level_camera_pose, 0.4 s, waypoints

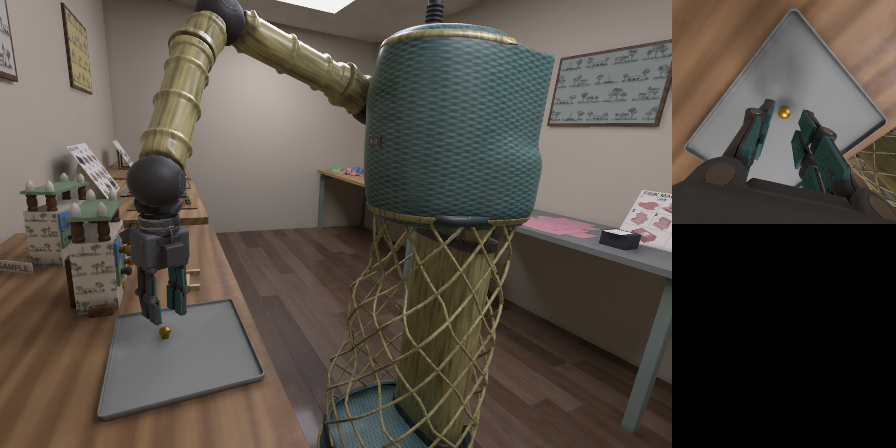R -296 323 583, -1 100 1, 60 0 80, 34. Base. Camera 394, 2 25 97, 100 -6 0
R426581396499600501560500580034 B500500500

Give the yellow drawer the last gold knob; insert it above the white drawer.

R425591396
